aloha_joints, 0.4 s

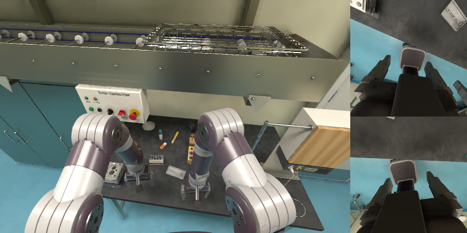R joints -13 25 34 117 0 3 13, 328 -124 200, 0 0 -100, 0 -100 0, 94. L joints -11 29 28 106 0 17 11, 396 125 219, 0 0 -100, 0 -100 0, 94. Torso joints 774. Base. Camera 29 -4 959, 75 -7 -66, -9 -100 0
[-0.195, 0.503, 0.497, 1.848, 0.000, 0.295, 0.195, 1.00, -0.233, 0.440, 0.594, 2.048, 0.001, 0.061, 0.232, 1.00, 0.774, 0.000, 0.000, 0.000]

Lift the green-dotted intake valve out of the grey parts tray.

[-0.201, 0.495, 0.499, 1.856, -0.006, 0.290, 0.206, 1.00, -0.230, 0.433, 0.598, 2.056, 0.012, 0.053, 0.218, 1.00, 0.774, 0.050, 0.054, -0.053]
